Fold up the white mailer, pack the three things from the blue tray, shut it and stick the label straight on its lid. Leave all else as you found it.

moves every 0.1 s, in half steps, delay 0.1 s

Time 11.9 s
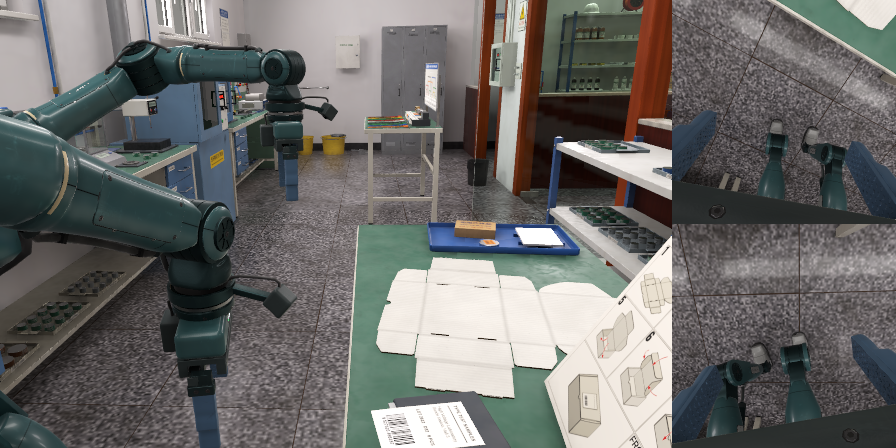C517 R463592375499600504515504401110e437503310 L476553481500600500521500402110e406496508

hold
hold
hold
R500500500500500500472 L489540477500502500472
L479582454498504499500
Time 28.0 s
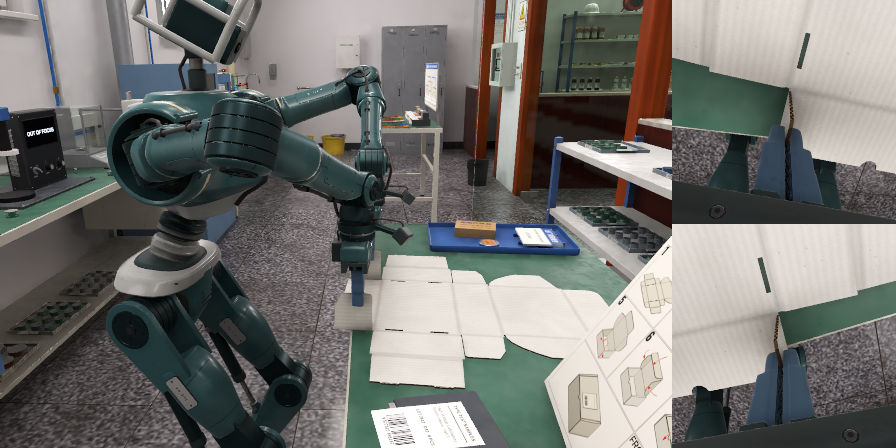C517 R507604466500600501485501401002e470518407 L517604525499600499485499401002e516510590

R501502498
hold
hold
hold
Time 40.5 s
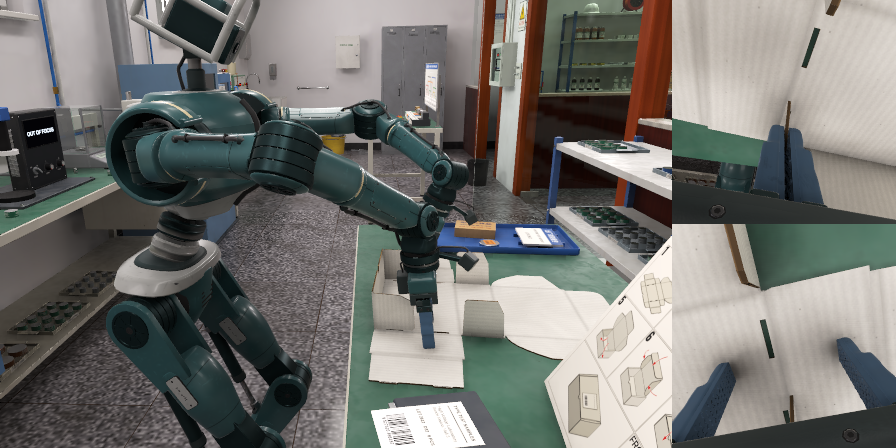C517 R539617460516599497485499401087e483526418 L540606522466594505485500401003e520530578

R493532496496496465500e477530472
R493532496497498467500
R495532497499498483500
hold
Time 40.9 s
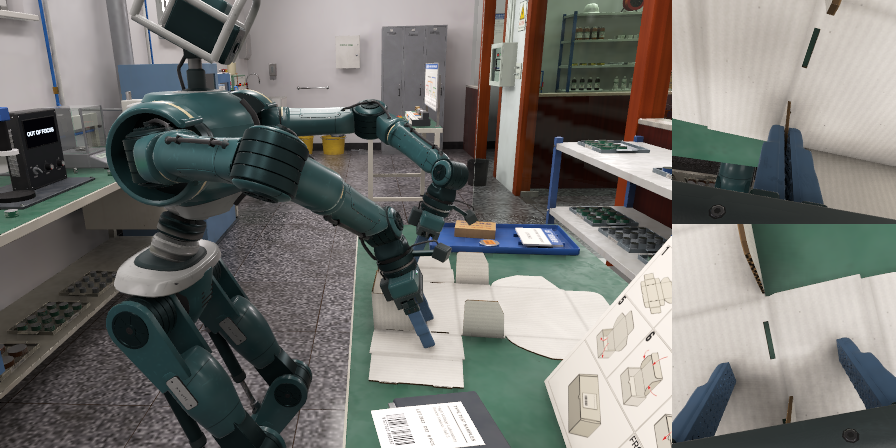C517 R539616460541591493485499401087e478527412 L540606522466594505486500401003e520530579

R491534499501496498500
hold
hold
L503502499
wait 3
L501502498500500500532
hold
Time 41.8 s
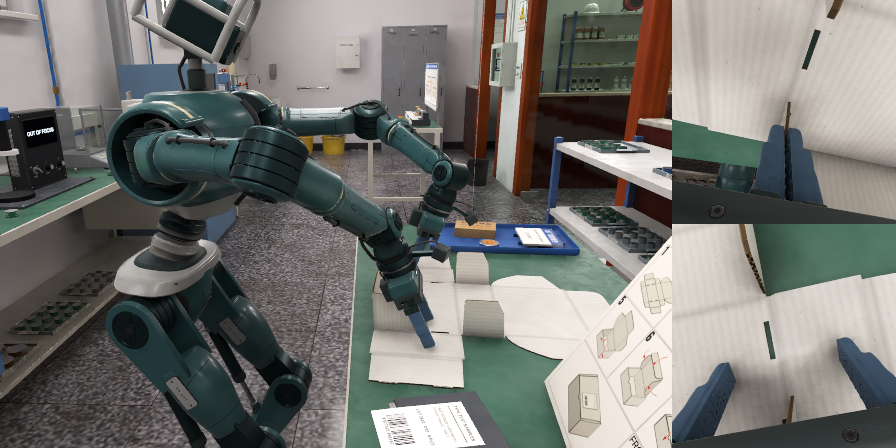C517 R539616460541591494486500401087e477527412 L541606522466594505486500401002e520530578

hold
L503502499
hold
hold
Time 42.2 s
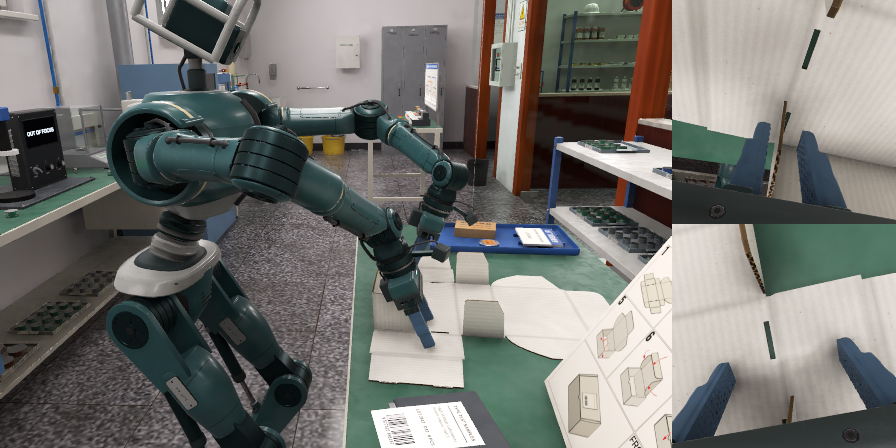C517 R539616460541591494486500401087e477527412 L541606522466594505486500401029e520530579

L504502498
L529504494498500492500
L564506488497500482500
L587506485496500476500
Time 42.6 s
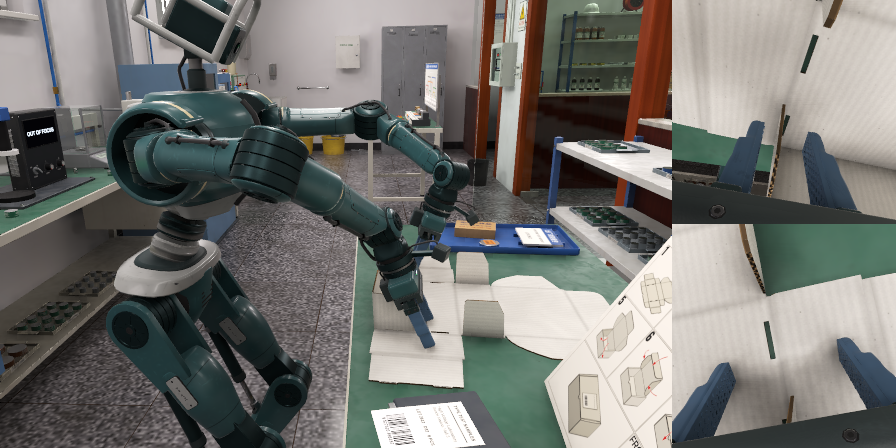C517 R539616460541591494486500401087e477527412 L543606522469595504486500401034e520530578

L589504485497502475500
L591500486496502472500e498502466
L590500483496500472500e496502460
L592498484495500474500e493510454
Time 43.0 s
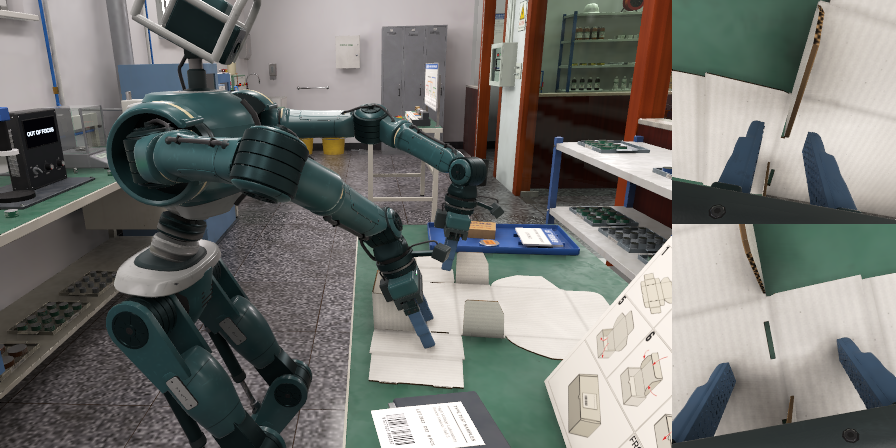C517 R539616460541591494486500401087e477527412 L561606519487599502485500401034e520532571

L590500483495500474500
L563500489497500482500
L525502494
hold
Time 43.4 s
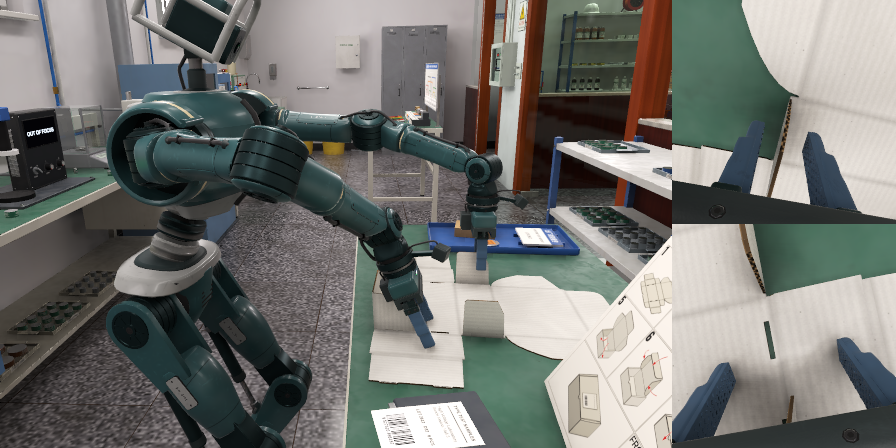C517 R539616460541591494486500401087e477527412 L578606516504600499485500401034e518535561

L504502498501500498466
hold
hold
hold
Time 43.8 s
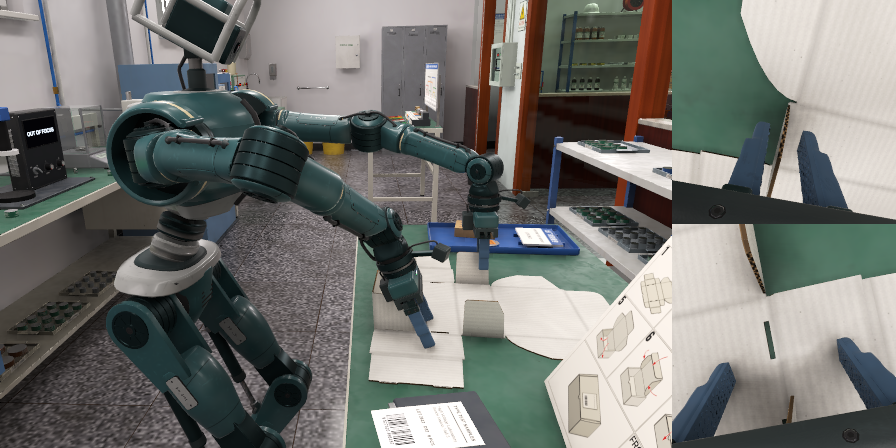C517 R539616460541591494486500401087e477527412 L579606516505600499485500401021e518535561

hold
hold
L502504501500500500500
hold
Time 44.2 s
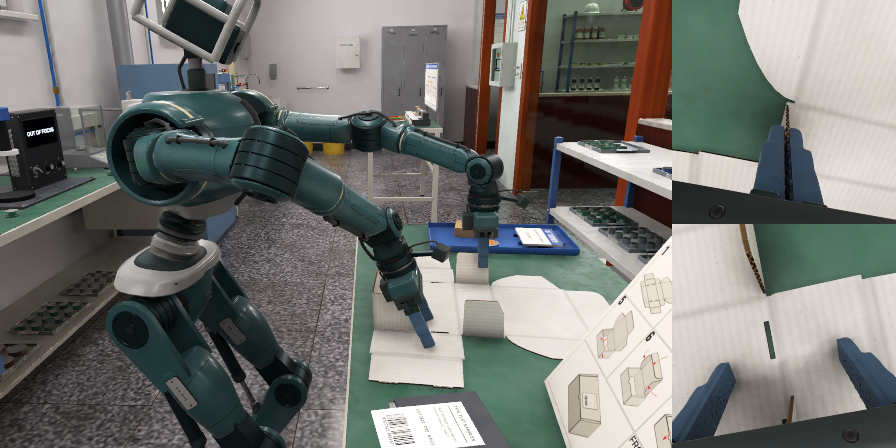C517 R539616460541591494486500401087e477527412 L579605516505600499484500401002e518535561

hold
L493494503501500494504
L482484506500500488500
L470478507499500486500
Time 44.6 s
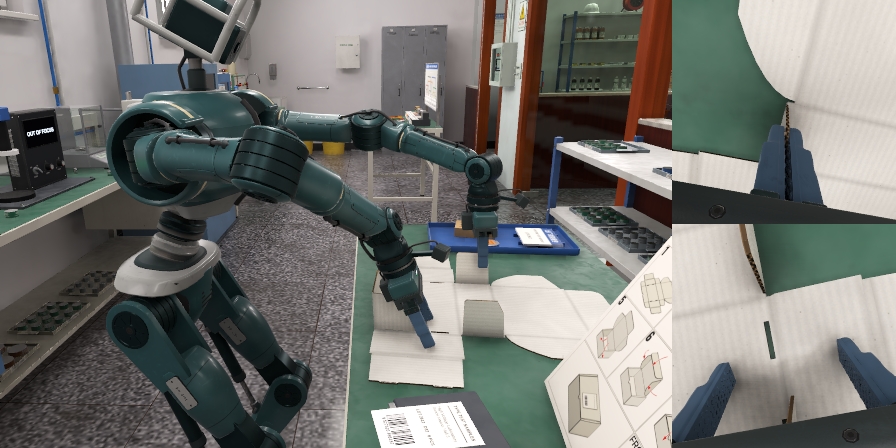C517 R539616460541591494486500401087e477527412 L579605516507600499484500401002e519533564

L458478507499500486500
L449482506498500485500e497442555
L445488506496502483504
L439500504498502485500
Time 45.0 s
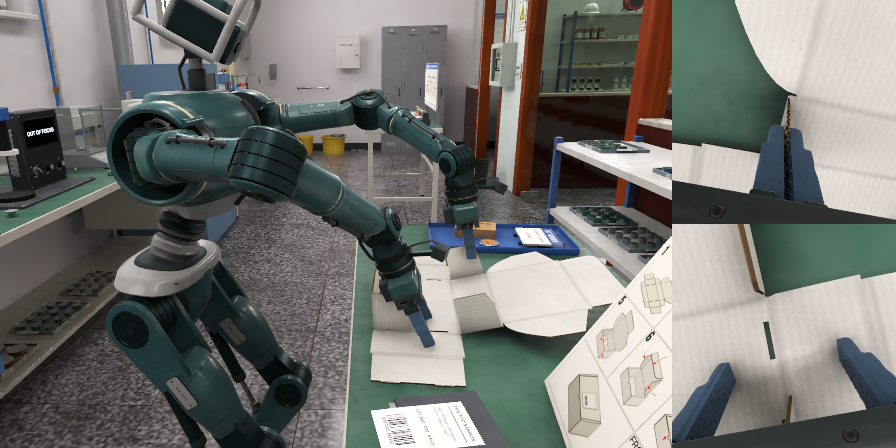C517 R539616460542591496488501401087e477527411 L572600518522597497486500401003e520522578

R494534491500504500495 L439510504498502485500
R495528492500504500500 L440518503498502485500e495486527
R494524494501506498500 L442528502497504486500e500506523
R495522497501504498495 L450536502497504489500e502514515
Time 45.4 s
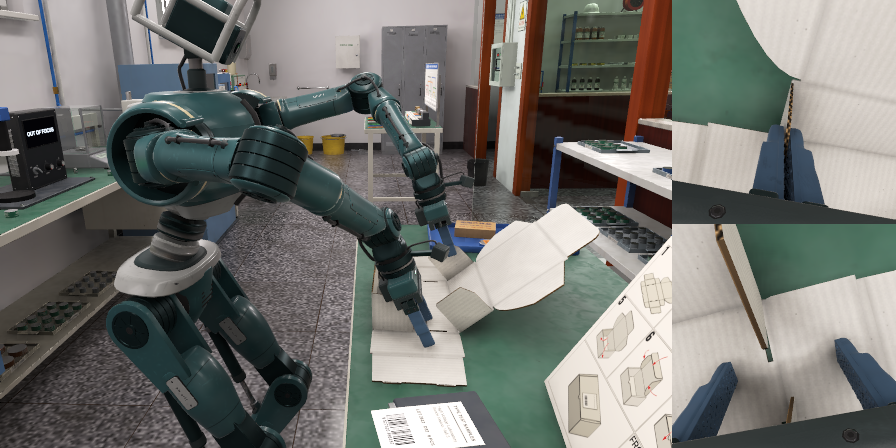C517 R539616460542591494487500401083e477527412 L560600520540591495486500401003e518514586

L454542502499504494500
R496522500502502501495 L465546500498504499500
L474546500
R494522501503500499495 L485544498
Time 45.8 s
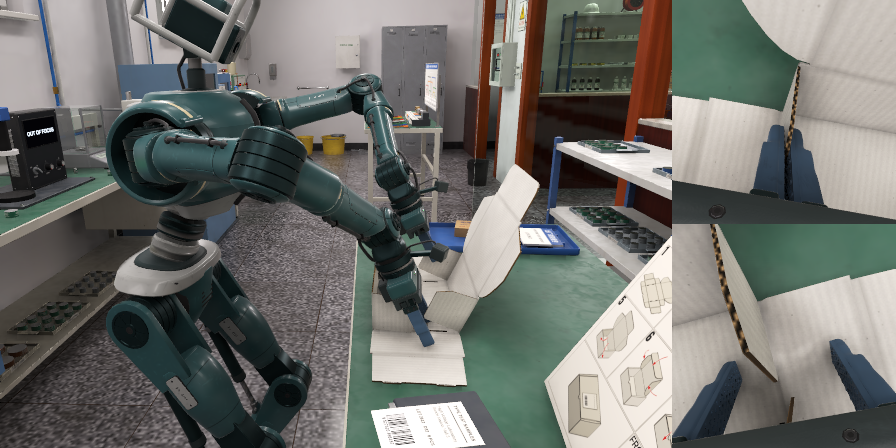C517 R539616459542591493485499401075e477527412 L553603521547588493486500401003e518515587

L495540497501502506500e506530499
R496522502502500501495 L498532496
L502524497
R496522502503500499495
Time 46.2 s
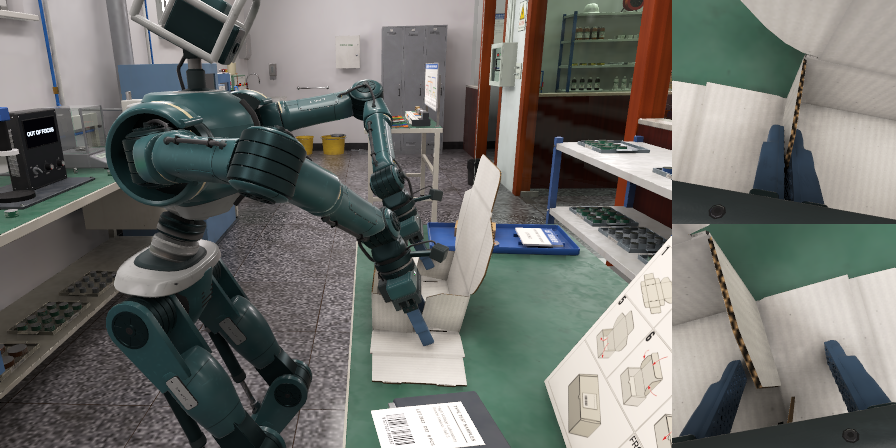C517 R539616459541591493485499401066e477527412 L551608521546589494486500401003e519519587

R496522502
R498522503502500501495
hold
R497522505503500499495
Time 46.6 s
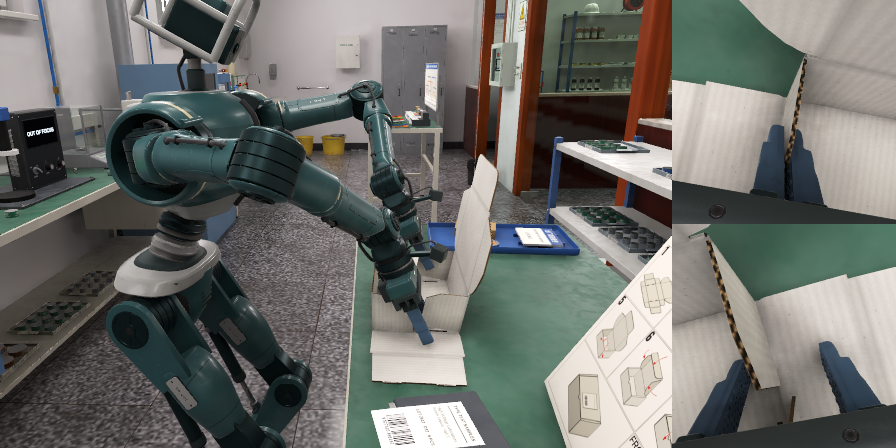C517 R539616459541591493485499401058e477527412 L551608521546589494485500401003e519519587

hold
R498522503502500501495
hold
R498522503503498499495
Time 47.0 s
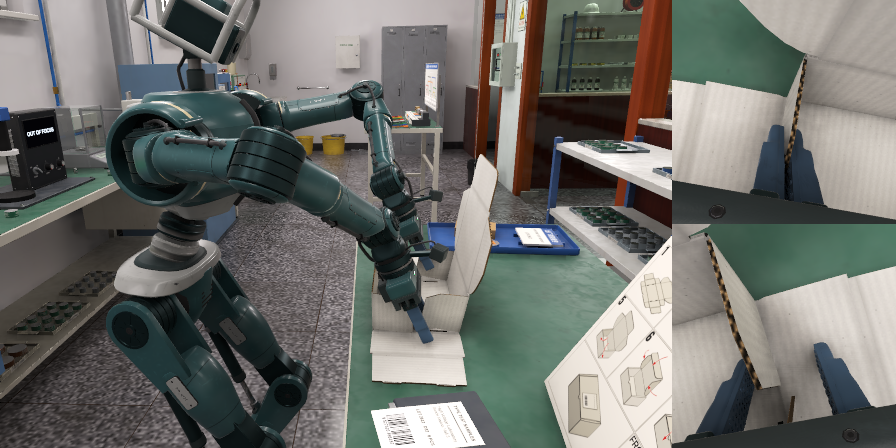C517 R539616459541591493485499401050e477527412 L551608521545589494485500401003e519519587

hold
R498522503503500499495
hold
R497522505502500501495
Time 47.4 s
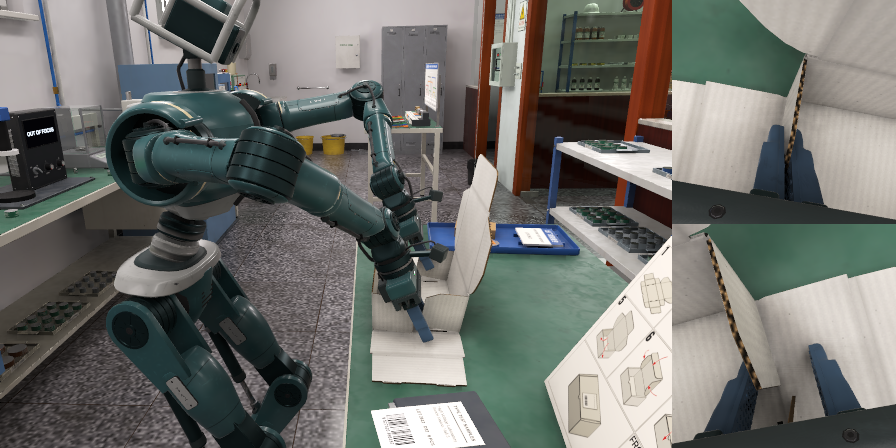C517 R539616459542591493485500401042e477527411 L551608521545589494485500401003e519519587

hold
R499522506503498499495
hold
R498522503502500501495
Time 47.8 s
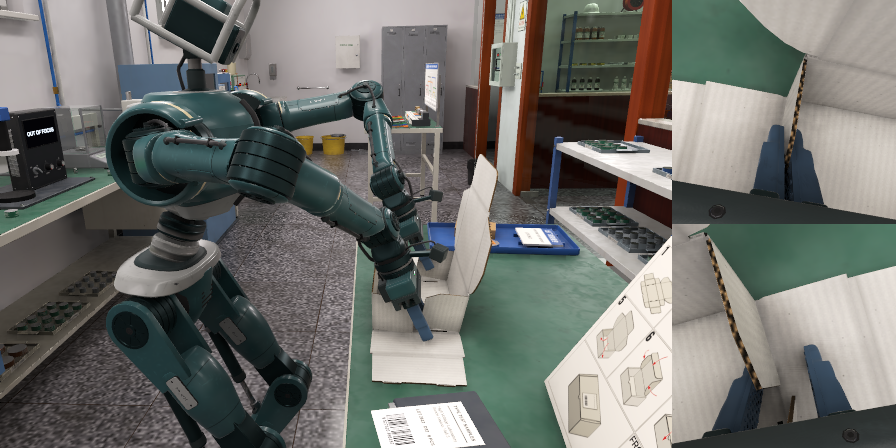C517 R539616459542591493485500401034e477527411 L551608521545589494485500401003e519519587

R498522503
R500522504503500499496
hold
hold
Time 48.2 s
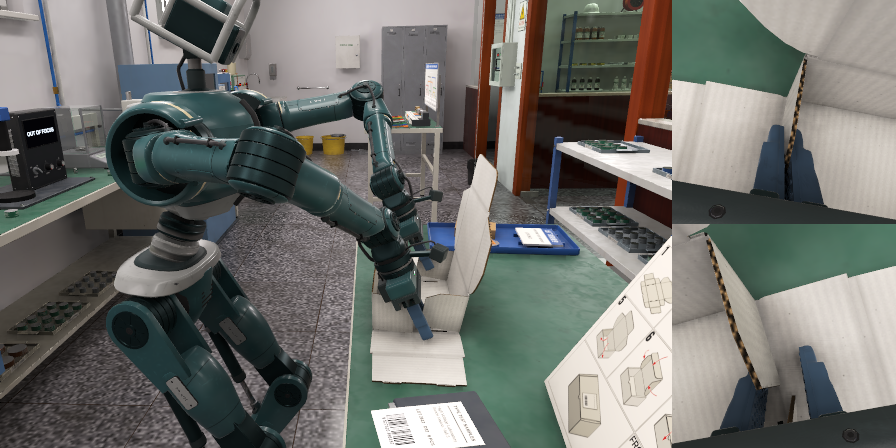C517 R539616459542591493485500401027e477528411 L551608521545589494485500401003e519519587

R498522503500500500474
hold
hold
hold
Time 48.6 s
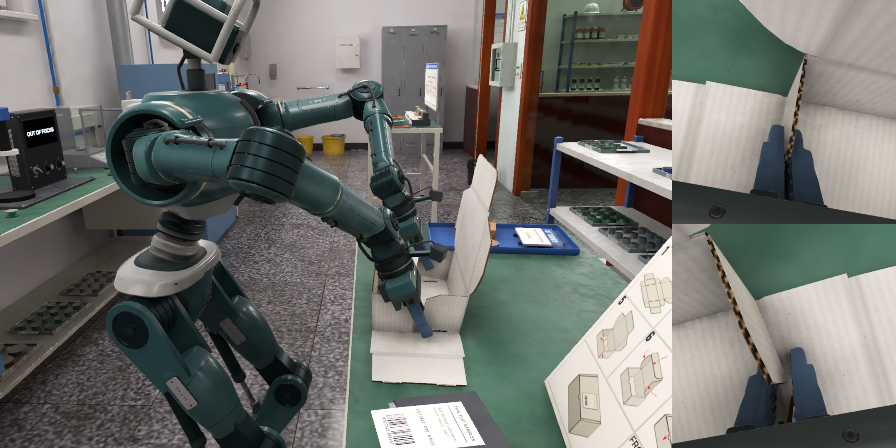C517 R539616459542591493485499401009e477528412 L551608521545589494485500401003e519519587

hold
hold
hold
R497522489497504501500 L506506499499502502490
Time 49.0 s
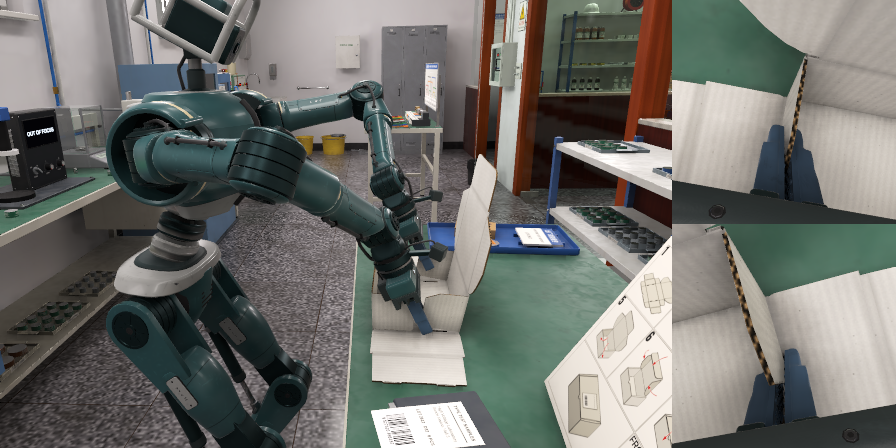C517 R539616461542591496487501401004e477528411 L551608521545589493485500401003e519519587

L507498500499500502531
L507496497
hold
hold
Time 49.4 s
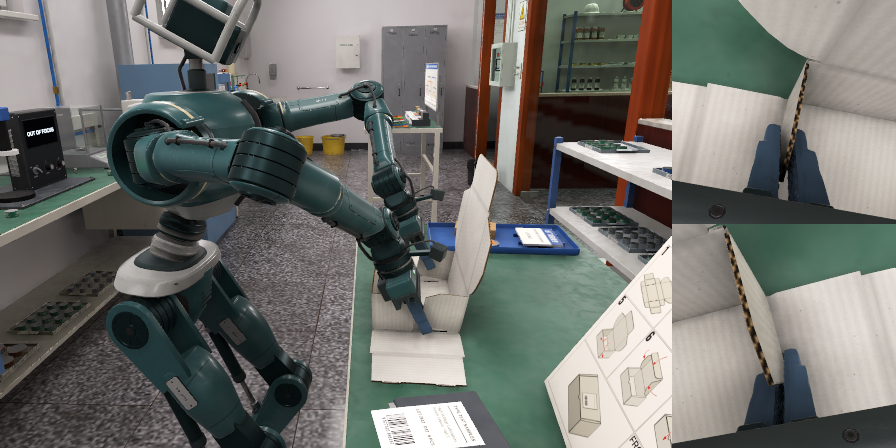C517 R539616461542591496487502401003e477528411 L552607521545589493485500401013e519519588

L501502498
hold
L498496499501500503500
L482464503503498514500
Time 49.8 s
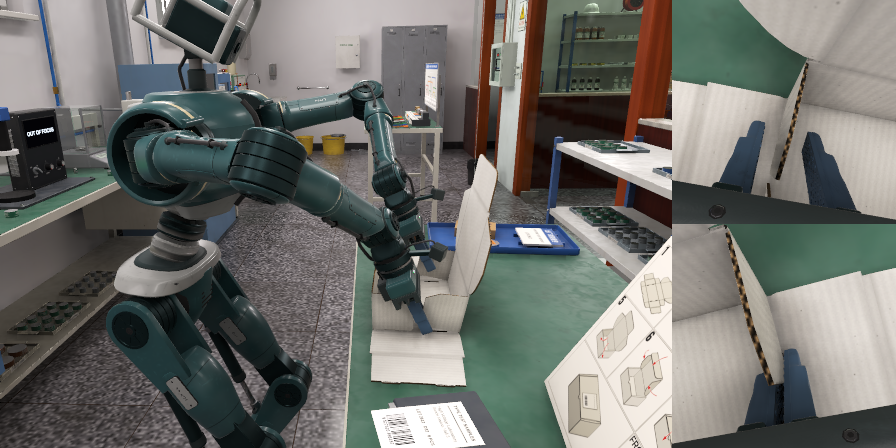C517 R539616461542591496487501401003e477528411 L552607521545589493485500401034e519519588

L467430508505496526500
L462422516503494533500
L468438529502496532512
L482468557498498527500e481488566
